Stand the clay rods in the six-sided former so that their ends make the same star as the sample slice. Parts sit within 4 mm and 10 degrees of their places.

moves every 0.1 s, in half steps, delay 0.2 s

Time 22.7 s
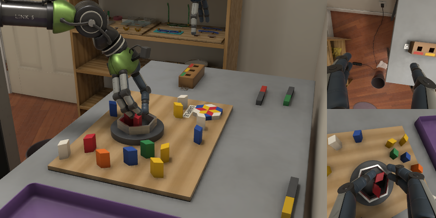C525 R486601461533582453447475419024t500479645i512520647m488520647e378530449 L532586608509599504467507406126t500575645i512426647m488426647e459517578

R537498383501520502500
R536504382501520502500
R534510383501520502500
R532514387503518500500
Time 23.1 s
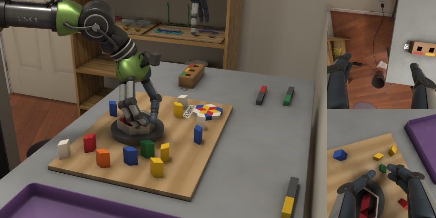C525 R492599443526583451438476426025t500478645i512521647m488521647e381530450 L532586608509599504467507406126t500575645i512426647m488426647e459517578

R528518403502516499500
R520520423502514499500
R512516452
hold
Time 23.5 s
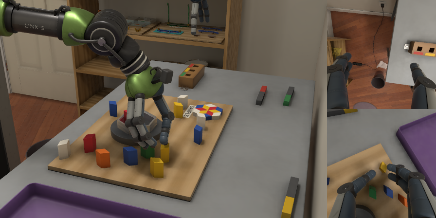C525 R497601427521584450431477431025t500478645i512521647m488521647e389530449 L532586608509599504467507406126t500575645i512426647m488426647e459517578

R500502490
hold
hold
hold
